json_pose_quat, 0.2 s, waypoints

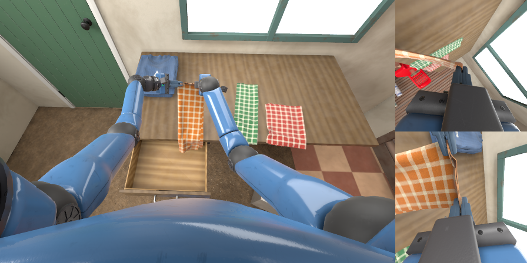R 738 9 1038, 70 15 -70, 71 0 71, 7. L 739 125 1034, 44 -78 -44, 71 0 71, 3. Base. Camera 95 3 1714, 47 2 -88, 4 -100 0
{"right": {"position": [0.738, 0.009, 1.038], "rotation": [0.222, 0.630, 0.673, 0.318], "gripper": 0.007}, "left": {"position": [0.739, 0.125, 1.034], "rotation": [0.528, 0.705, 0.472, -0.040], "gripper": 0.003}, "base": [0.000, 0.000, 0.000]}

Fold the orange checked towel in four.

{"right": {"position": [0.740, 0.009, 1.037]}, "left": {"position": [0.741, 0.125, 1.034], "rotation": [0.527, 0.705, 0.473, -0.038], "gripper": 0.004}}
